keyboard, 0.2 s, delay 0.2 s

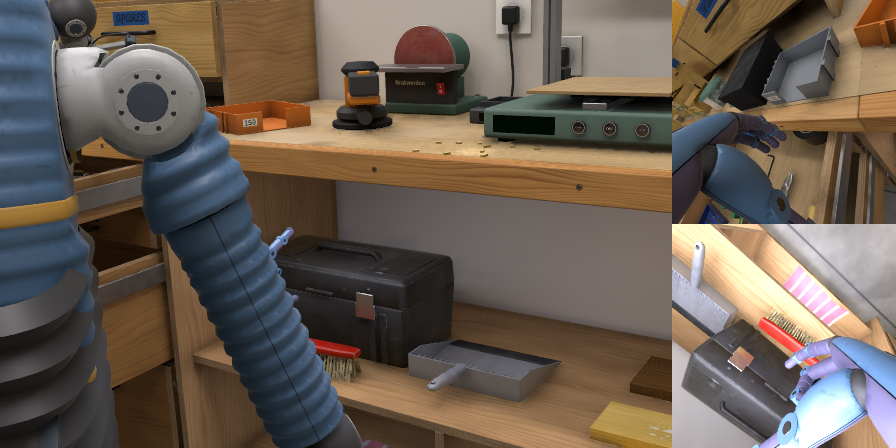R -114 495 1565, 66 0 75, -1 100 0, 85, tips 15 -27 139, 15 111 142, 6 34 86, -10 31 76. L -478 209 1632, 0 100 0, 22 0 -98, 116, tips 15 27 139, 23 -111 142, 6 -111 142, -10 -112 137. Camera 748, -1 26 97, 100 5 0

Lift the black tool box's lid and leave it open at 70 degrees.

R> d9 f6 w12 x1
